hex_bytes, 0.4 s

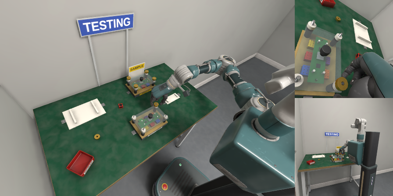R 123 588 481, 0 100 1, -97 0 -23, 21, tips 15 22 124, 15 73 125, 7 44 74, -10 40 66, -22 39 60. Base. Camera 1460, 9 75 66, 99 -12 0

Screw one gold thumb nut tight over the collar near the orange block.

80782A80D7FF8097FFC90800800800800800800800800800800800800800800800800800800
